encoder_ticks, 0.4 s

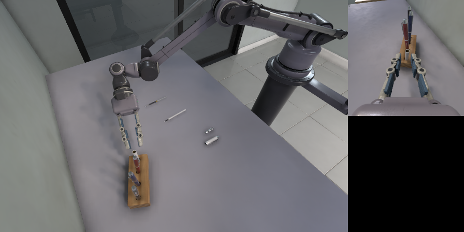R joints 24 74 127 62 97 -91, 633 -51 89, 23 85 -47, 96 -28 -4, 25. Camera 675 265 585, -32 -53 -78, -85 52 -1
2316,2893,3493,2748,3155,1008,25

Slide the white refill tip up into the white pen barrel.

2344,2805,3379,2540,3228,1176,25
